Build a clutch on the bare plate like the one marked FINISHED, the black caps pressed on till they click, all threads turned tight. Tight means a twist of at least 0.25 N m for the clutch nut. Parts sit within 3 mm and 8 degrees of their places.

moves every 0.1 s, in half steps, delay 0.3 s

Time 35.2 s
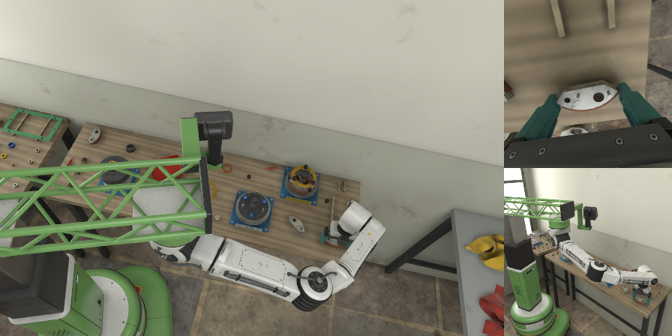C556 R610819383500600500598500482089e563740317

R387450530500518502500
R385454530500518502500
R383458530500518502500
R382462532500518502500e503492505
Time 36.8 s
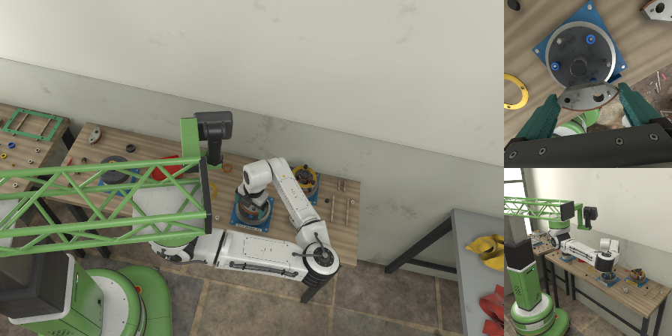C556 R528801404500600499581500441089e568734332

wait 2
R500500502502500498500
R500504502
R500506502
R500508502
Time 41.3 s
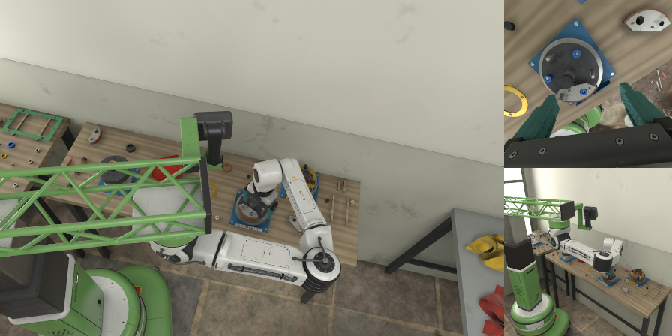C556 R543796403500600500576500435094e566729323

R598560492500516500500
R580566493500514498500
R555562496500510498500
R531548498
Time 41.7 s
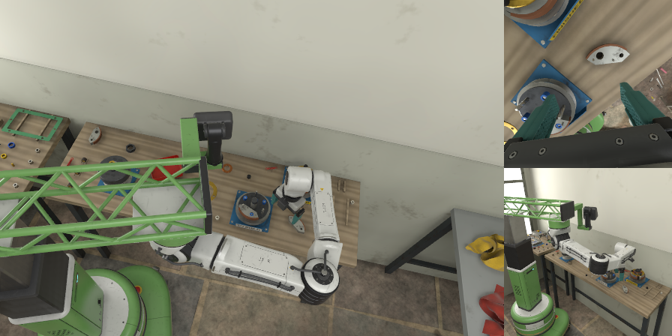C556 R566803401499600500567501425094e565734319

R514532500500502498500
hold
hold
R500498500500500500500
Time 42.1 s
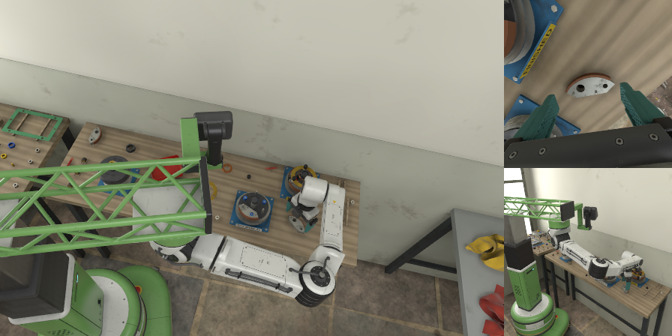C556 R577815400500600500562500421094e565739320

hold
R500500500
R498508500
R498518500
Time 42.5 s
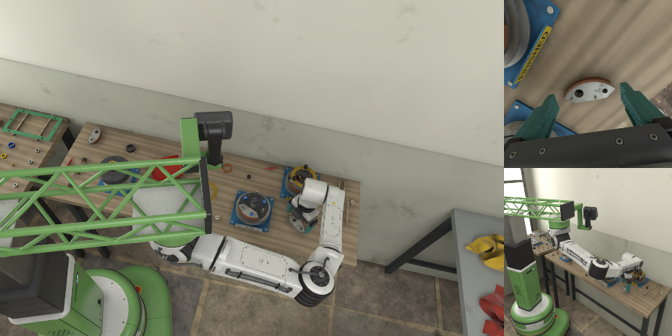C556 R577816400500600500562500421094e565739321

R498526500
R500528500e497522506
R500526500e497520506
R500518500e497514504
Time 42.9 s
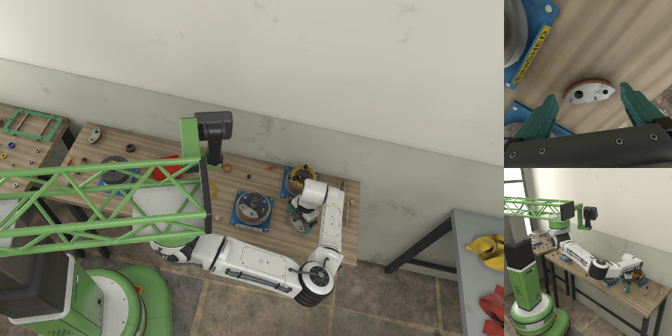C556 R577818400500600500562500421094e564741321

R500510500e499506504
Re500504502
hold
R498498500
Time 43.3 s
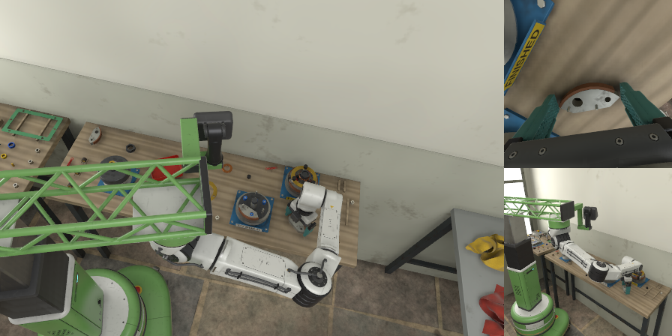C556 R577823401500600500562500421094e564744321

hold
R500498500500500500487
hold
hold
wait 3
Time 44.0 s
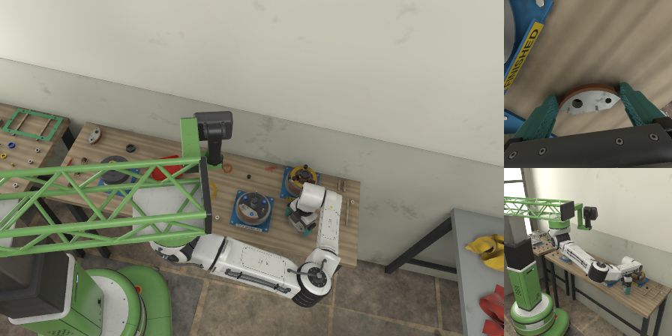C556 R577823401500600500562500421094e564744321

R498490500
R498472500498498500500
R487444506500490500500
R469418516500476500500
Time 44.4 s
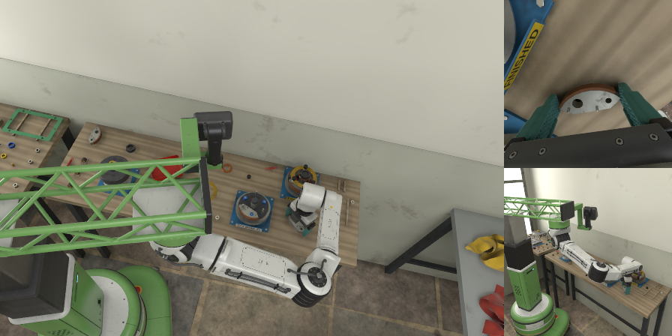C556 R577823401500600500562500421089e564744321

R446408525500458500500
R425412534500440500500
R408426540500428500500
R399440544500420502500
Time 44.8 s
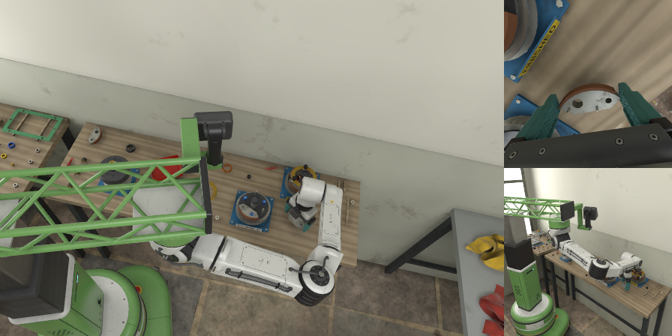C556 R573810403500600500571500429089e566735322

R392458549500414502500
R388472551500410502500
R392492547500416500500e507504582
R405514541500426500500e503516577
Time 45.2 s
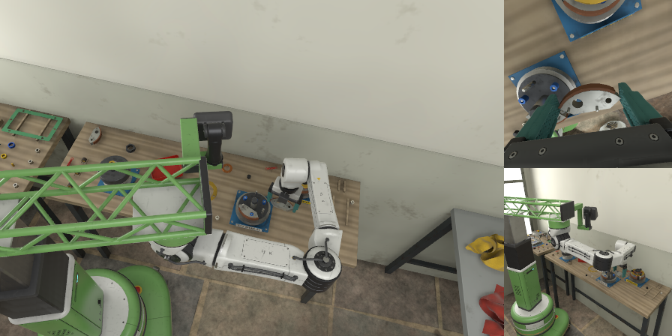C556 R553796411500600500597500475089e568727332

R431532531500446502500
R461538517500470502500
R485530506500488500500
hold
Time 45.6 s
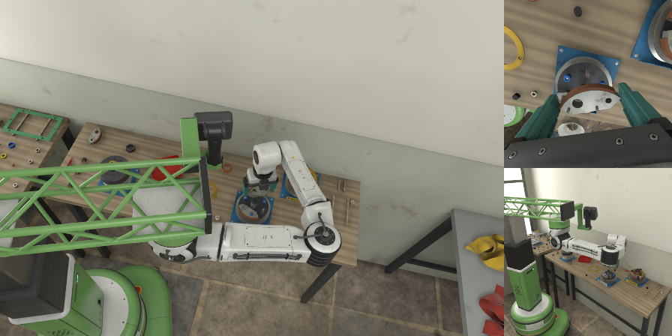C556 R532796421500600500595500533089e569729349

hold
R500498500
hold
hold
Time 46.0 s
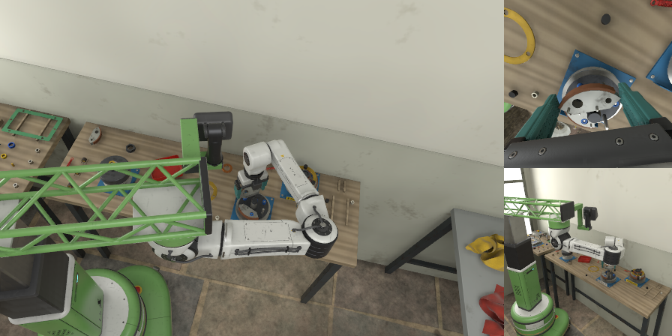C556 R529801422500600500591500541089e569731351

R500500500
R500502500502500500500
R500506500
R498508498
R500510500
R500510500
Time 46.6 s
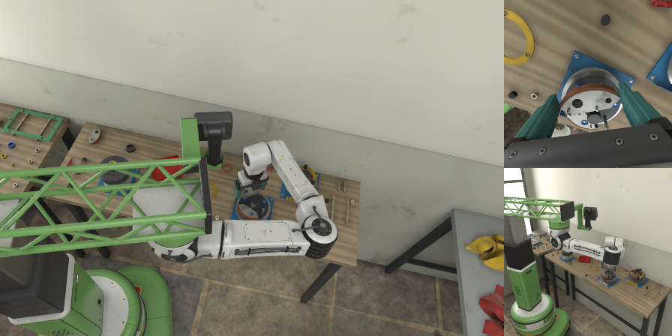C556 R529802422500600500591500541089e569732350

R500510500
R500510500
R500510500
R498510500
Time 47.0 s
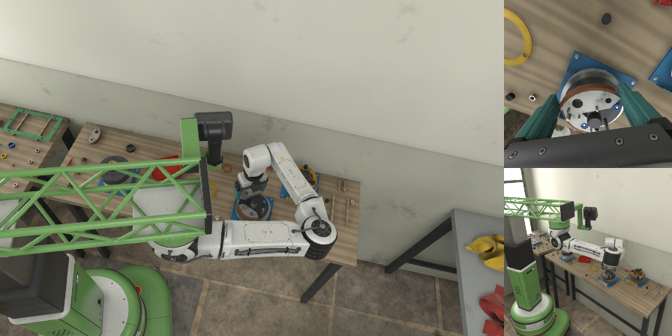C556 R529805422500600500591500541089e569733350

R498510500
R500510500
R500510500
R500510500
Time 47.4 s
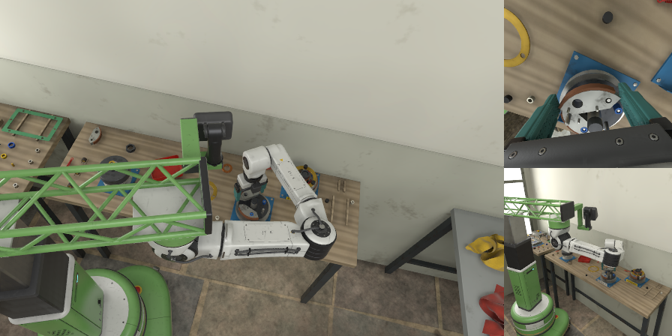C556 R529807422500600500591500541089e568735350

R500510500
R500510500
R500510500
R500512500
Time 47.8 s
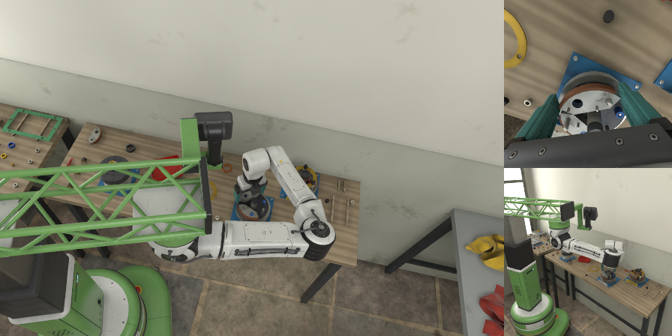C556 R529810422500600500591500541089e568736350

R500512500
R500508500
hold
R500500500
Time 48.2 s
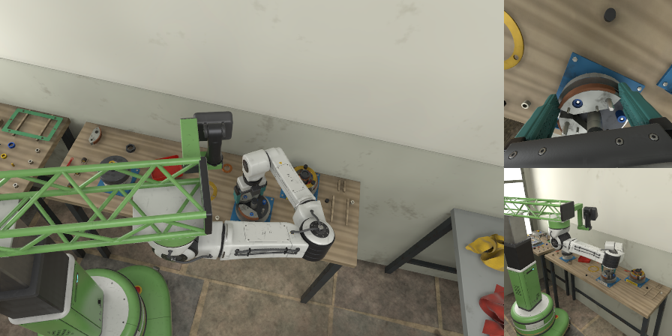C556 R529812422500600500591500541089e568737351

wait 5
R500500500500500500510
hold
hold
hold
R498496500
R498478500
R498454500
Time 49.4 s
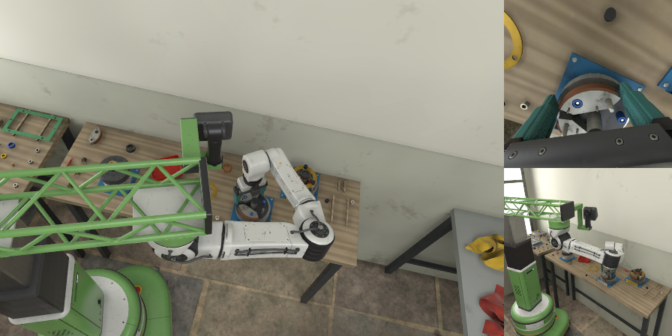C556 R529812422500600500591500541094e568737351

R479432509502502500500
R453424520504506503500
R419440533506508503500
R393466543508510503500
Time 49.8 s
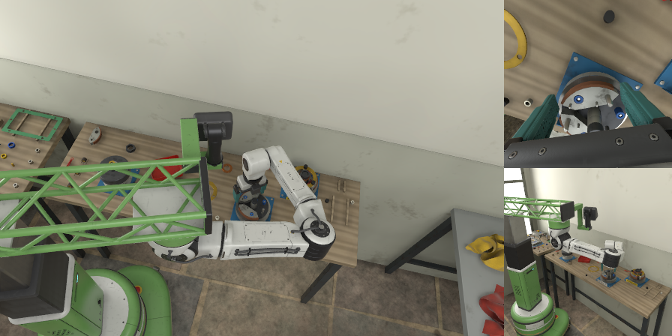C556 R529806422500600501591500540094e569733351

R378484551510512503500
R375492553510514503500
R377496553510514503500
R375500553512514504500
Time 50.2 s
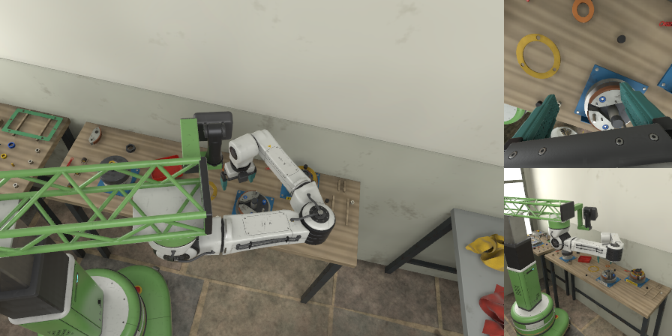C556 R510795430498600506594500535094e566730368

R376502551512514504500e438526612
R378504551512512504500e428524609
R378506551510512503500
R377506553512514504500
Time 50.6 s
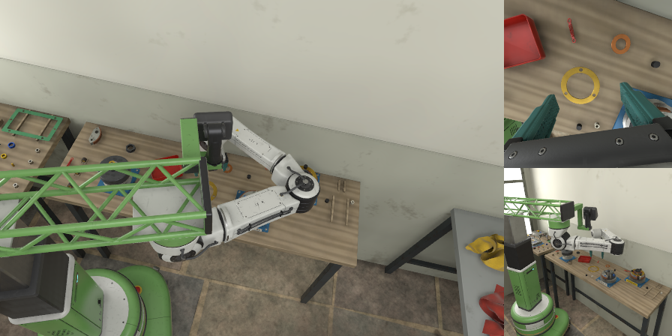C556 R485795441497599513597500525094e555734393

R377508553512514502500
R380510552512512502500
R378510551512512502500
R380510552512514502500
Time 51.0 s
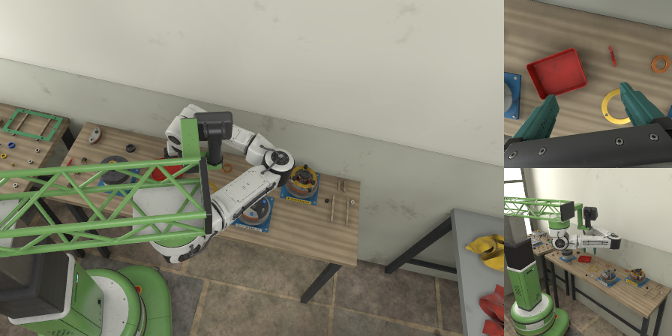C556 R459796452497598521599500515094e536737415

R380512552510514501500
R379514554512512502500
R379514554512512500500
R380516552512512500500
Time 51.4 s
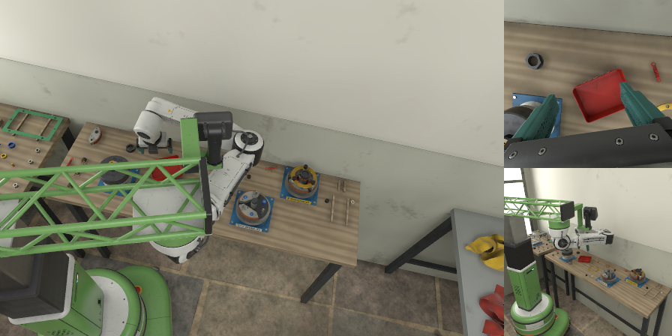C556 R430799464499596529600500505094e512739430

R382516552512514500500
R381518554512514500500
R381520554512512500500
R383522554512512500500
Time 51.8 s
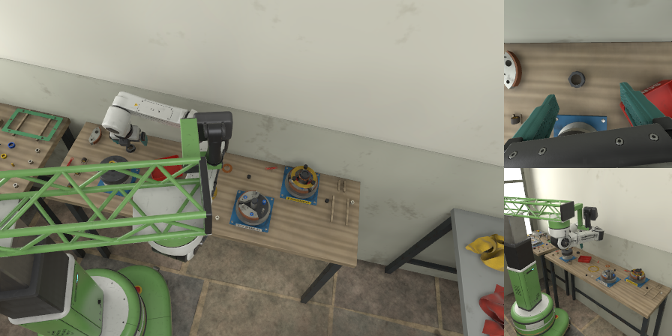C556 R408802473502593536600500497094e484740436

R392524549512512500500
R405524545510510499500
R430524535508506499500
R458522522506504501500
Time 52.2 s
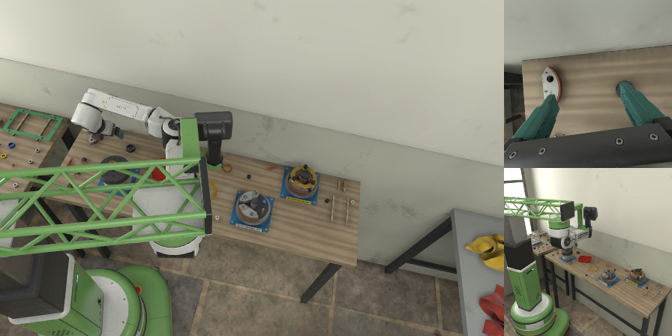C556 R383806484506590542599500487094e454741434

R482514512504502501500
hold
hold
hold
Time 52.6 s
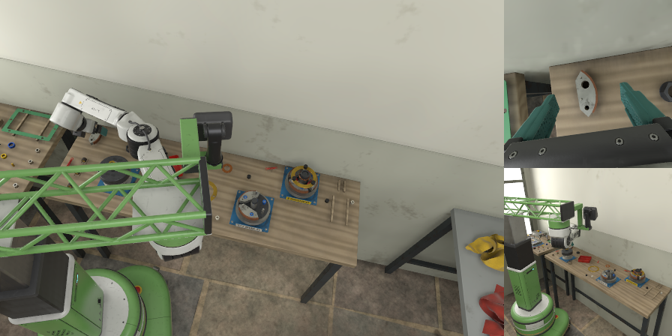C556 R370811490508588546598500482094e438742428

R502500502
R502500502500500500460
R502510502500498500500
R502522502
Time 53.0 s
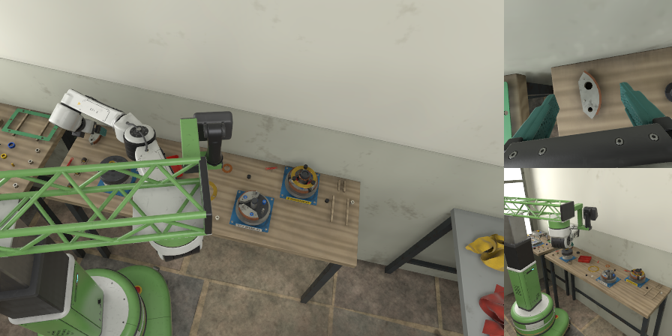C556 R369812490508588546598500482094e438742428

R504536501498498500500
R502542500
R502538500
R500528500
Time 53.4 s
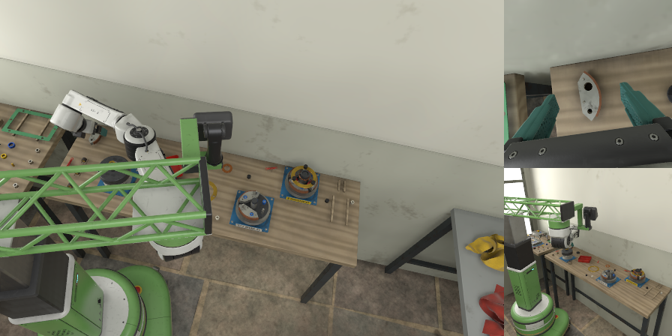C556 R370815491508588546599500483086e437744427

R502516500
hold
hold
hold
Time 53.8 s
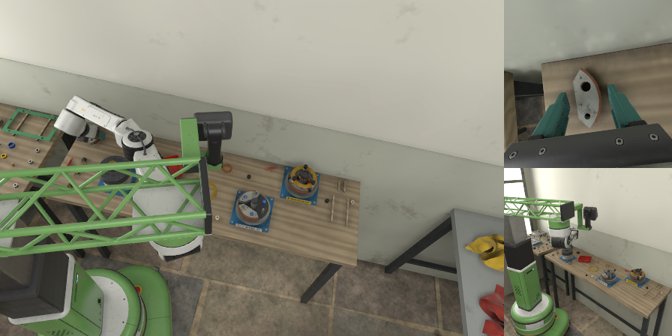C556 R370822491508589546599500483054e436747426

R500498500502500500477
hold
hold
hold
hold
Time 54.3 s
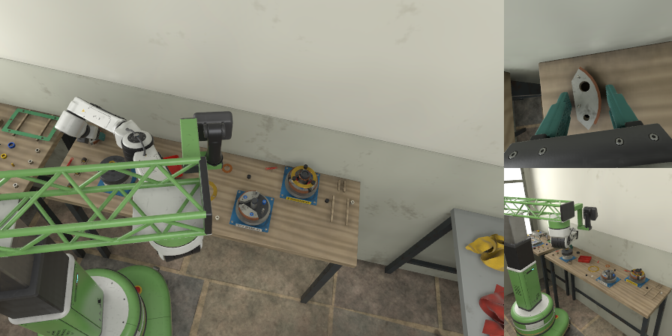C556 R370822491508588546599500484054e436747426

hold
hold
hold
R500500500500500500492
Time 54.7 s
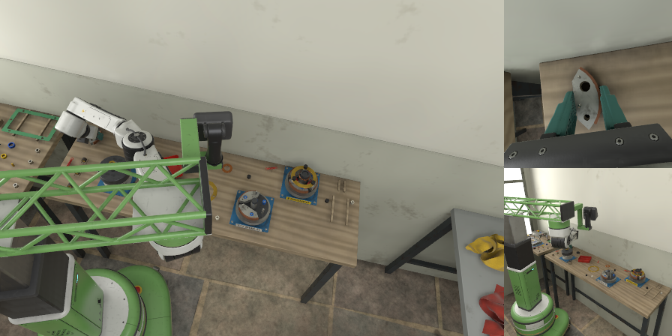C556 R370822491508588546599500484037e436747426

hold
R503492496
R512476488
R528468472
R550478448e586482536
R561498438e586486532
R552514449
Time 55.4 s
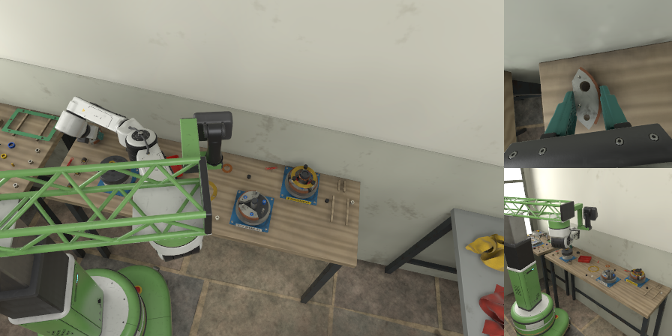C556 R374818487507588547599500484037e442746429

R531522468
R512518486
R503512494
hold
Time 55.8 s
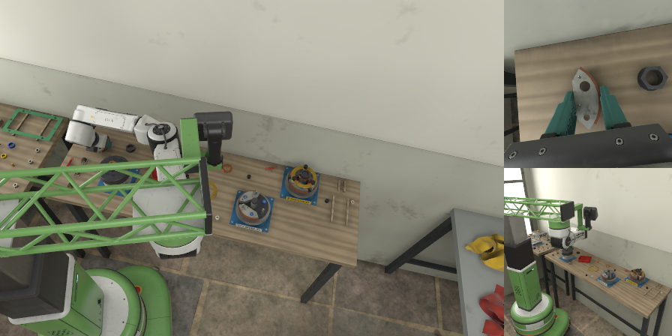C556 R383820478507588547599500484037e456745434

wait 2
R500500500500500500540
R500500500500500500540
R500500500500500500540
R500498500500500500540
R500498500500500500540
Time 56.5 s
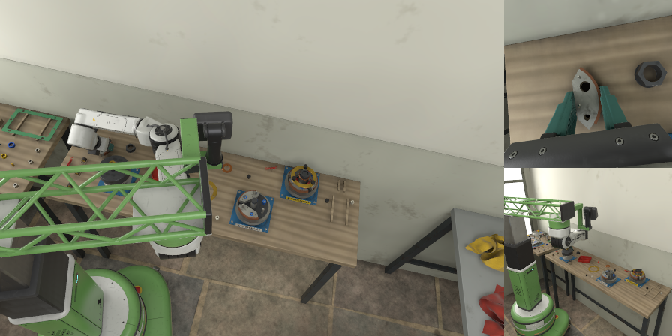C556 R383822478508588546599500484037e456746433

R500498500500500500540
R500500498500500500540
hold
R500500500
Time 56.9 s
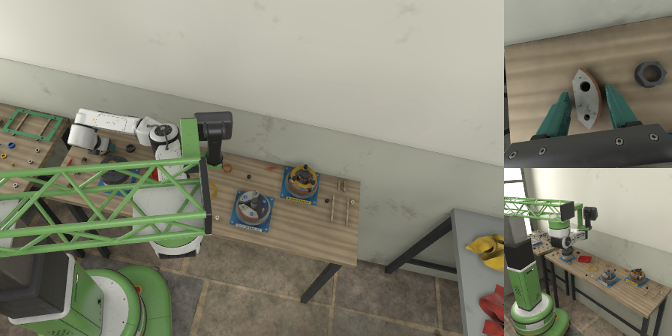C556 R383822478508588546599500484062e456746433

hold
hold
hold
hold
hold
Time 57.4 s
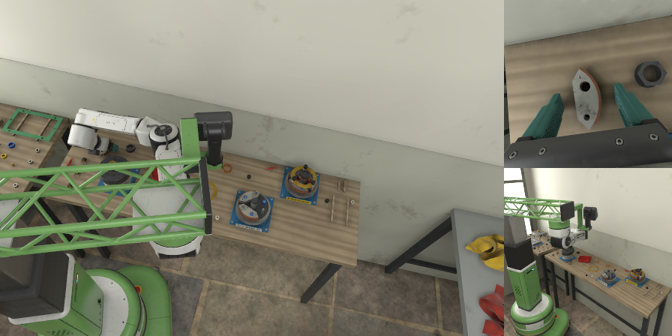C556 R383822478508588546599500484077e456746433

R500492500
R500474500
R498460500496490499500
R496464499488462500500
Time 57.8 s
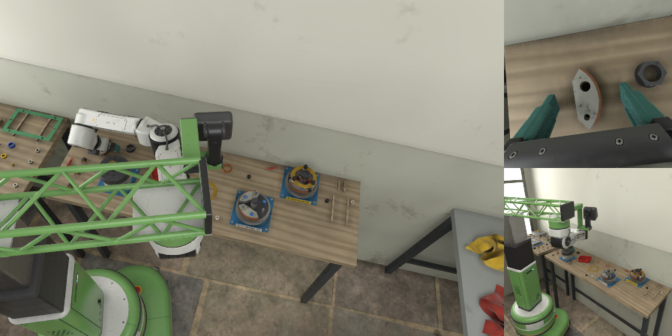C556 R383822478508588546599500484093e456746434

R494476501480436499500
R496488499474422496500
R494494497473416494500
R498498498475412490500
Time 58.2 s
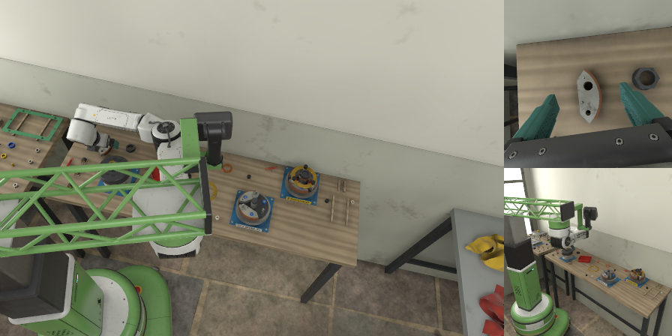C556 R383815478500591542600499501093e463742435

R500498498478412487500
R502500498480412483500
R502502498483414479500
R504504499487422480500
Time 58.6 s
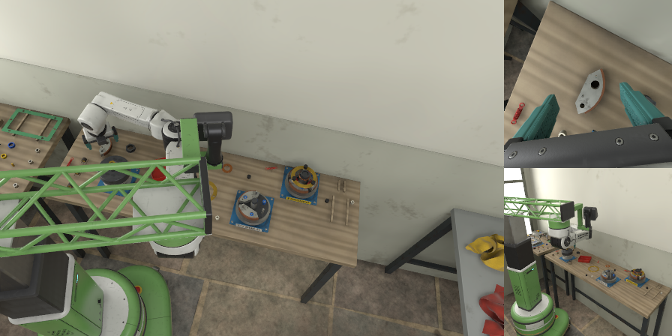C556 R382814477487597519581499558093e465743436

R504504499492436483500
R504506501496454487500
R502506500497470490500
hold
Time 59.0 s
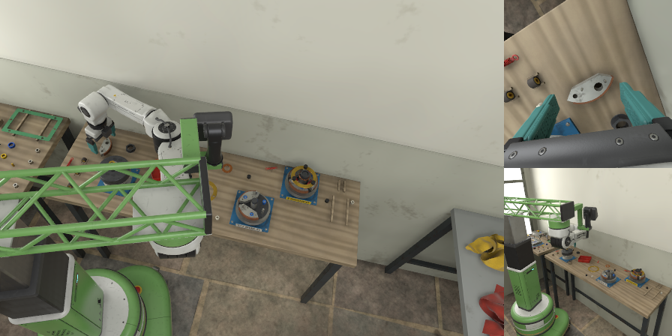C556 R383815477495600502536500593093e455743434

hold
hold
R502508502
R501518504
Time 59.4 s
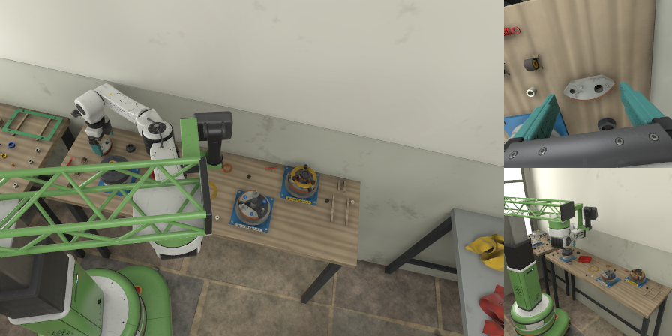C556 R383816477500600500519500598093e451742433

R502526502
R502528502
R500526502
R500520500
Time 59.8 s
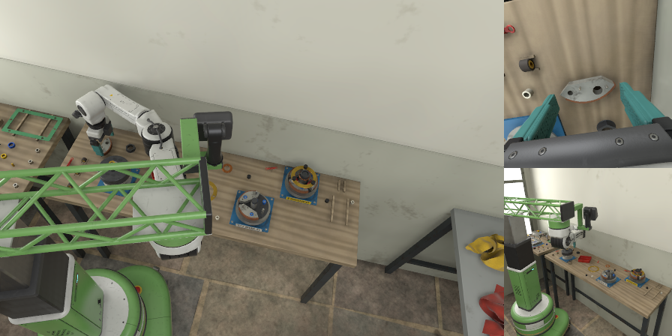C556 R383819478500600500519500598093e450744432

hold
R502502500
hold
hold
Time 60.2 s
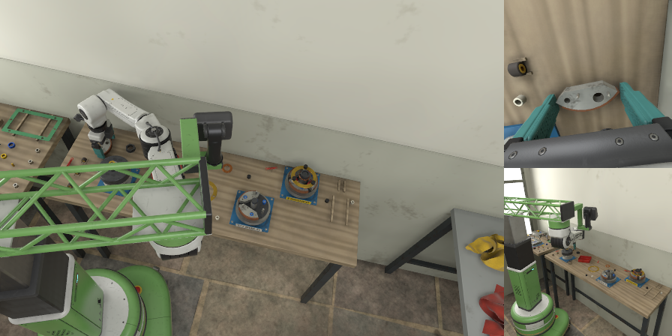C556 R383823478500600500519500598093e449746431

hold
R500500500502500500488
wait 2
R498498500
hold
